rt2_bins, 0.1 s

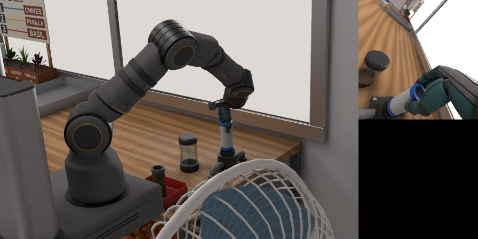R 558 5 921, 10 13 -99, 61 77 16, 28, tips 13 16 104, 18 57 105, 3 57 105. Base. Camera -651 -939 1528, 68 64 -35, 66 -75 -7

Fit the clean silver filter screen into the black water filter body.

0 129 127 128 128 128 128 213 128 128 128 128 128 128 128 128 128 128 128 128
